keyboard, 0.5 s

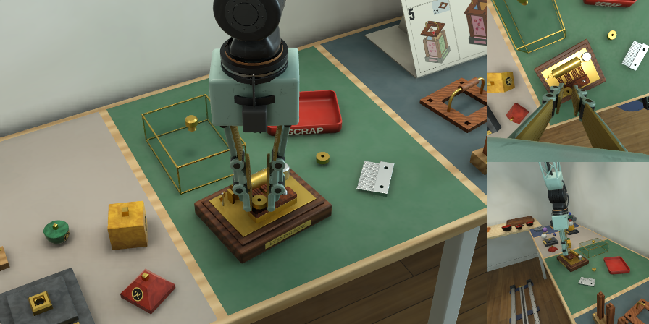R -5 779 821, 0 100 0, 100 0 -4, 22. Camera 862, -2 66 75, 100 4 0

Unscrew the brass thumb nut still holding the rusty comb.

> d1 q44 x22
